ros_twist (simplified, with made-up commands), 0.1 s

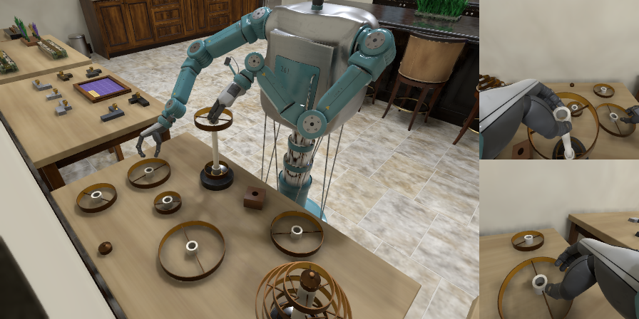R 597 -344 841, 40 40 -82, 71 -70 0, 39, tips 15 20 124, 21 75 125, 4 74 125. L 433 -104 1062, 28 -46 -84, -87 -50 -1, 28, tips 15 -25 124, 21 -68 125, 4 -69 125. Base. Camera 975 598 1542, -55 -57 -61, -73 69 1

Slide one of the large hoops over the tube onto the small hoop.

right_twist: {linear: {x: 0.000, y: 0.000, z: 0.000}, angular: {x: 0.00, y: 0.00, z: 0.00}}
right_gripper: {position: 0.046}
right_thumb: {thumb_x: 0.000, thumb_y: 0.000, thumb_z: 0.000}
right_index: {index_x: 0.000, index_y: 0.000, index_z: 0.000}
right_middle: {middle_x: 0.000, middle_y: 0.000, middle_z: 0.000}
left_twist: {linear: {x: -0.009, y: -0.004, z: -0.098}, angular: {x: 0.06, y: -0.07, z: 0.01}}
left_gripper: {position: 0.014}
left_thumb: {thumb_x: 0.000, thumb_y: 0.000, thumb_z: 0.000}
left_index: {index_x: 0.000, index_y: 0.000, index_z: 0.000}
left_middle: {middle_x: 0.000, middle_y: 0.000, middle_z: 0.000}
cmd_vel: {linear: {x: 0.000, y: 0.000}, angular: {z: 0.00}}
